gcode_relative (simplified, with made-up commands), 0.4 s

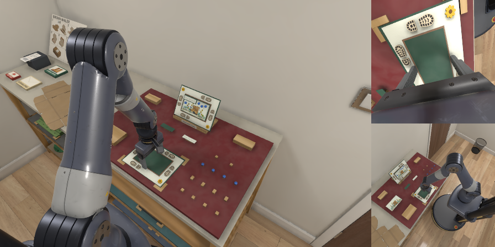R 423 158 37, 0 0 -100, -100 1 0, 88. Base. Camera 61 -285 764, 58 43 -69, 59 -81 -1

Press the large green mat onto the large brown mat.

G91 G1 X-18.1 Y0.5 Z7.6
